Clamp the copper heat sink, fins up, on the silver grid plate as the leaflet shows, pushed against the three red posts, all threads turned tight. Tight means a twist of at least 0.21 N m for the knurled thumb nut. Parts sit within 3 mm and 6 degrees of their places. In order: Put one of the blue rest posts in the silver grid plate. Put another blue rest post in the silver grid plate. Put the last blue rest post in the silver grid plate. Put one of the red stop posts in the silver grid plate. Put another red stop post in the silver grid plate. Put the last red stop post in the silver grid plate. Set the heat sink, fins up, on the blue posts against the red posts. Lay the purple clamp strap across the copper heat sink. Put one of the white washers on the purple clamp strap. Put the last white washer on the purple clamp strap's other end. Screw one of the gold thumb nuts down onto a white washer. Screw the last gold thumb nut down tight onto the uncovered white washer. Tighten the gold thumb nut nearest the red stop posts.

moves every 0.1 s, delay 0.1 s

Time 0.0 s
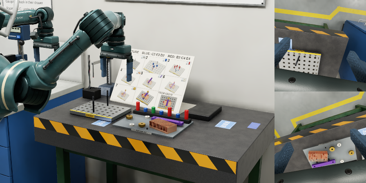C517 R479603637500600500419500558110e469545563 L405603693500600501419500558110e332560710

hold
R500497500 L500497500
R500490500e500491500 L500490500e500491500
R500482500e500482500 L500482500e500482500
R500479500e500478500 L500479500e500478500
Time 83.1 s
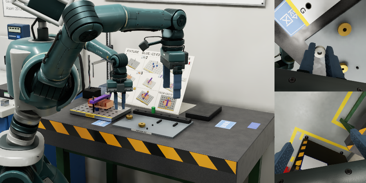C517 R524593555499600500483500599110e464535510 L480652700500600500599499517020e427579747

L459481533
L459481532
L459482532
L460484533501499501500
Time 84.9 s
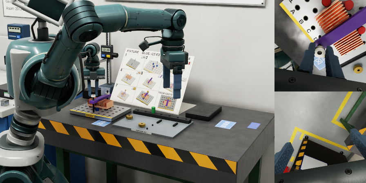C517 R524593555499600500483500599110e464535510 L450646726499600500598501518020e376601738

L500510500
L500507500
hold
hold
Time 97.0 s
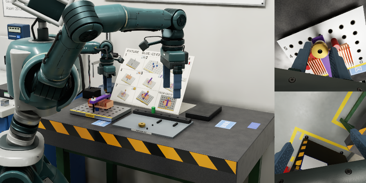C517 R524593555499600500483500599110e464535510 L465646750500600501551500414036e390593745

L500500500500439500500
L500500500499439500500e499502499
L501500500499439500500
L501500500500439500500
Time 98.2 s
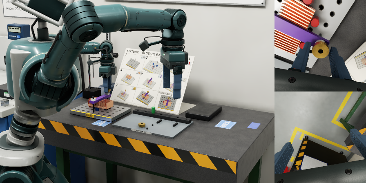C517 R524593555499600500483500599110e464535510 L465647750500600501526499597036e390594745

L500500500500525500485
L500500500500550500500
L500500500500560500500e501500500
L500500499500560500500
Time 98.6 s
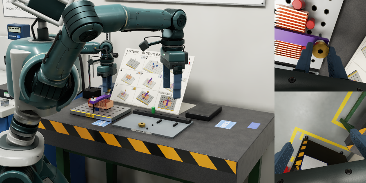C517 R524593555499600500483500599110e464535510 L465647750500600501558499581028e390593745

L500500500500561500500
L500500500500561500492e501501500
L500500500500561500500
L500500500500561500500
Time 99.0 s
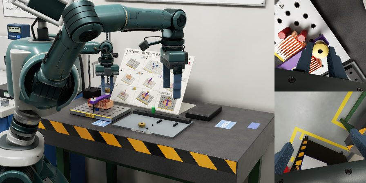C517 R524593555499600500483500599110e464535510 L465647750500600500600500506027e390593745

L501500500500561500500e499500500
L501500500500560500500
L501500500500561499500
L501500500500561499500e501500500
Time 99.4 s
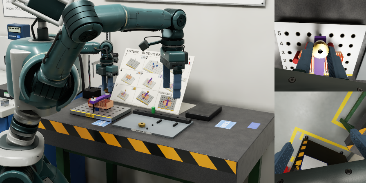C517 R524593555499600500483500599110e464535510 L465647750499600500567500426027e390593745

L501500500500561500500
L501500499500561499500
L501500499500560499500e501500500
L501500499500560500500
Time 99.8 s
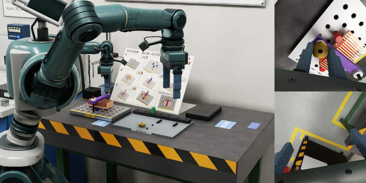C517 R524593555499600500483500599110e464535510 L465647750499600500483500401027e390592745

L501500499500561499500
L501500499500562499500e499501499
L501500499500561500500
L501500499500561500500
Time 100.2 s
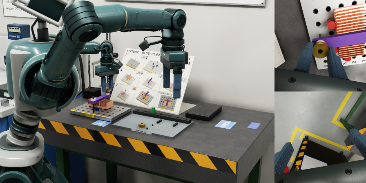C517 R524593555499600500483500599110e464535510 L465647750499600501413500451027e390592745

L501500499500561500500e500501500
L501500498500561500500
L500500498500561500500
L500500499500561500500e500500500
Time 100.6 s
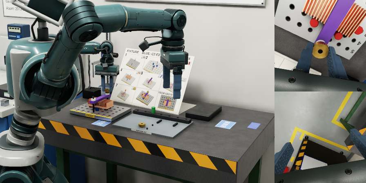C517 R524593555499600500483500599110e464535510 L465647750500600501407499538027e390592745

L500500499500561500500
L500500499500557500500
L500500499500536500500
L500500499500513500500
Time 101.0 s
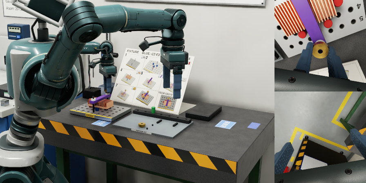C517 R524593555499600500483500599110e464535510 L465647750500600501470499595027e390592745

hold
hold
L500500499500475500510e499504499
L500500499500450500509
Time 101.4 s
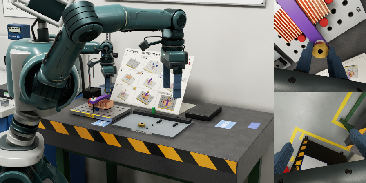C517 R524593555499600500483500599110e464535510 L465647750500600501481499598027e390592745

L500500500500439500500
L500500500500439500500
L500500500500439500500e500502500
L500500500500440500500
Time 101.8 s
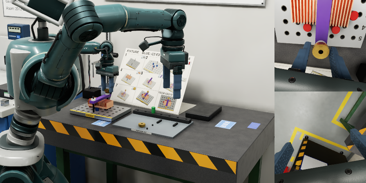C517 R524593555499600500483500599110e464535510 L465647750500600501416499554036e390592745

L500500500500439500500
L500500500500439499500e499502499
L500500500500440499500
L500500500500439500500
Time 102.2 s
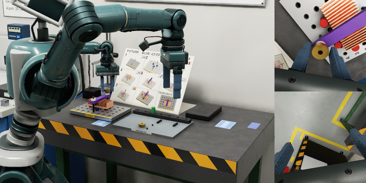C517 R524593555499600500483500599110e464535510 L465647750500600501405500469036e390592745

L500500500499439500500
L500500500500439500500e501502500
L500500500500440500500
L500500500500440500500
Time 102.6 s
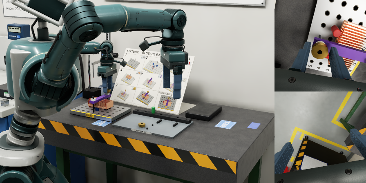C517 R524593555499600500483500599110e464535510 L465647750500600501466500406036e390592745

L500500500500439500500e501501500
L500500500500439500500
L500500500500439500500
L500500500500440500500e499502499
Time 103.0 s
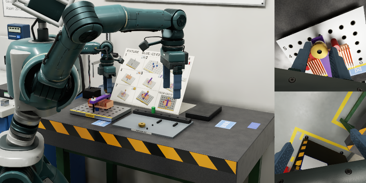C517 R524593555499600500483500599110e464535510 L465647750500600501552501414036e390593745

L500500500500440500500
L500500500500439500500
L500501500499439500500
L501500500500440500500e500503500
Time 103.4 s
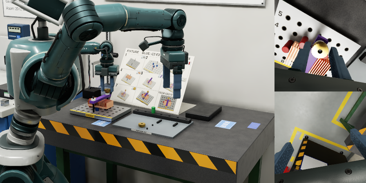C517 R524593555499600500483500599110e464535509 L465647750500600501599500487036e390593745

L500500500500439500500
L500499500500439500500
L499500500499439500500
L500500500500443500500e501501500
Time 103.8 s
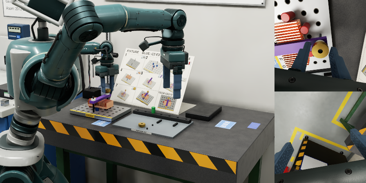C517 R524593555499600500483500599110e464535510 L465647750500600501572499569036e390593745

L500500500500464500500
L500500500500487500500
L500500500
hold
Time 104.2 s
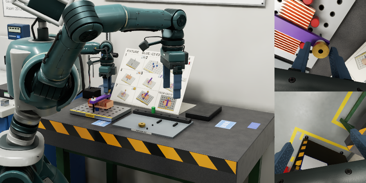C517 R524593555499600500483500599110e464535510 L465647750500600501526499597036e390593745

L500500500500504500485
L500500500500525500500
L500500500500547500500
L500500499500559500500e501501500
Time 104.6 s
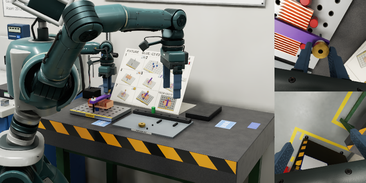C517 R524593555499600500483500599110e464535510 L465647750500600501549499587028e390593745

L500500499500561500500
L500500500500561500500
L500500500500561500492e501501500
L500500500500561500500
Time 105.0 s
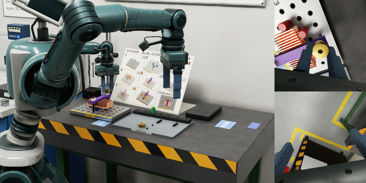C517 R524593555499600500483500599110e464535510 L465647750500600500596500528027e390593745

L501500500500560500500
L501500500500561499500
L501500500500561499500e501500500
L501500500500561499500
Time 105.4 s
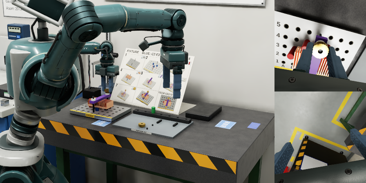C517 R524593555499600500483500599110e464535510 L465647750499600500582501443027e390592745

L501500500500561499500
L501500499500561499500e499502499
L501500499500561499500
L501500499500561499500
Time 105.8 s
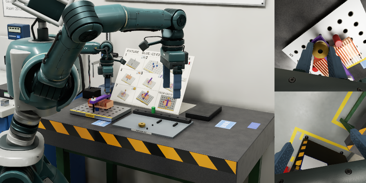C517 R524593555499600500483500599110e464535510 L465647750499600501506501400027e390593745

L501500499500561499500e501501500
L501500499500561499500
L501500499500561499500
L501500499500561500500e500500500
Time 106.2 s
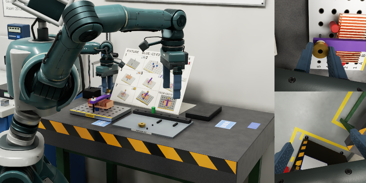C517 R524593555499600500483500599110e464535510 L465647750499600501426500433027e390593745

L501500499500561500500
L501500499500561500500
L501500499500561500500
L500500499500561500500e498502499
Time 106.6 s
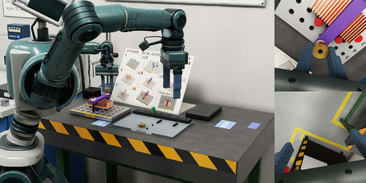C517 R524593555499600500483500599110e464535510 L465647750500600501401500516027e390592745

L500500499500561500500
L500500499500561500500
L500500499500556500500e500500500
L500500499500536500500
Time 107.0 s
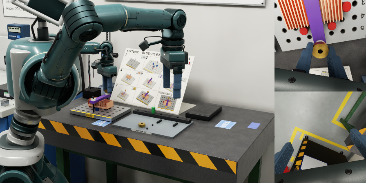C517 R524593555499600500483500599110e464535510 L465647750500600501451499587027e390592745

hold
L500500499
L500500499500500500500
L500500499500496500510
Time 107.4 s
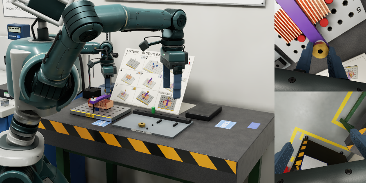C517 R524593555499600500483500599110e464535510 L465647750500600501481499598027e390592745

L500500499500475500509
L500500499500452500500
L500500500500441500500e501502500
L500500500500440500500
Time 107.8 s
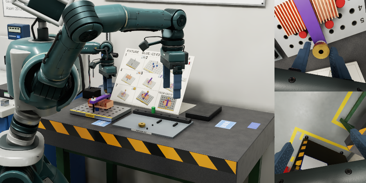C517 R524593555499600500483500599110e464535510 L465647750500600501448499585036e390592745

L500500501500439500500
L500500500500439500500e498502499
L500500500500439500500
L500500500500440499500
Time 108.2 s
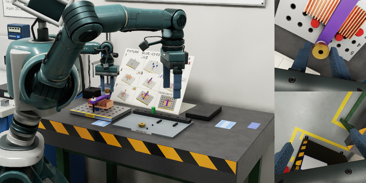C517 R524593555499600500483500599110e464535510 L465647750499600501401499513036e390592745

L499501500499440500500
L500500500499439500500e500502500
L500500500500439500500
L500500500500439500500
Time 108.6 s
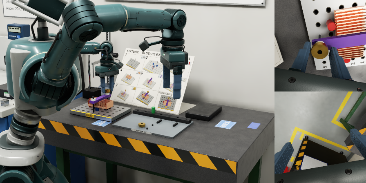C517 R524593555499600500483500599110e464535509 L465647750500600500428500431036e390592745

L500500500500440500500e501500500
L500500500500440500500
L500500500500440500500e501501500
L500500500500439500500
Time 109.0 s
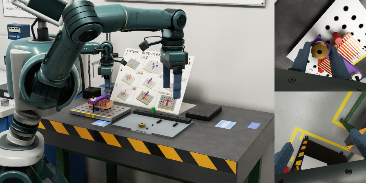C517 R524593555499600500483500599110e464535510 L465647750500600500509500400036e390592745

L500500500500439500500e501501500
L500500500500439500500
L500500500500439500500e499503499
L500500500499440500500
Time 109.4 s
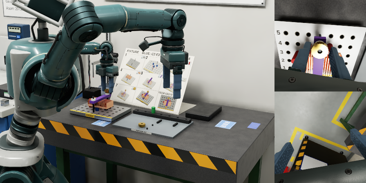C517 R524593555499600500483500599110e464535510 L465647750500600501584500445036e390593745

L501500500499440500500
L500500500500440501500e502501501
L500499500500439500500
L500500500500439500500
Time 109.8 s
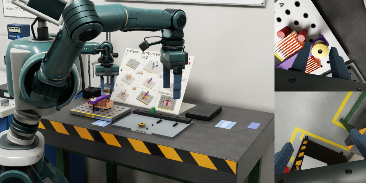C517 R524593555499600500483500599110e464535510 L465647750500600500595500531036e390593745

L500500500500439500500
L500500500500443500500e499502499
L500500500500464500500
hold
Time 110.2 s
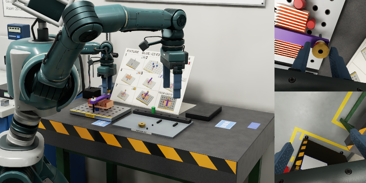C517 R524593555499600500483500599110e464535510 L465647750500600501537499593036e390593745

hold
hold
L500500500500525500485
L500500500500550500500
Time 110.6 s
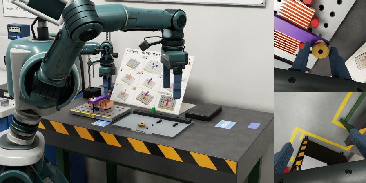C517 R524593555499600500483500599110e464535509 L465647750500600501526499597036e390593745

L500500499500560500500e500501500
L500500499500560500500
L500500499500560500500
L500500500500561500492e500500500
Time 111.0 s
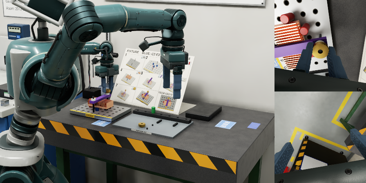C517 R524593555499600500483500599110e464535510 L465647750500600500587500548027e390593745

L500500500500561500500
L500500500500560500500
L501500500500561500500e500501500
L501500500500561500500
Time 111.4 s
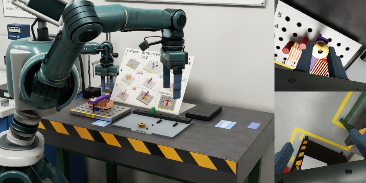C517 R524593555499600500483500599110e464535510 L465647750500600500593500462027e390593745

L501500500500561500500
L501500499500561499500
L501500499500561499500e501500500
L501500499500560500500
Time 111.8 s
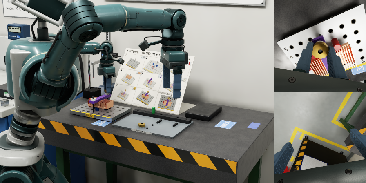C517 R524593555499600500483500599110e464535510 L465647750499600500528500404027e390592745

L501500499500561499500
L501500499500561499500e501500500
L501500499500561500500
L501500499500561500500e501501500
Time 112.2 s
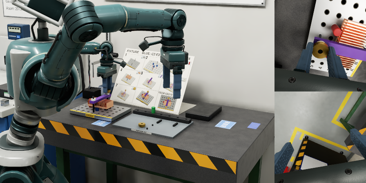C517 R524593555499600500483500599110e464535510 L465647750499600501443500418027e390592745

L501500499500561499500
L501500499500561499500
L501500499500561500500e501500500
L501500499500561500500
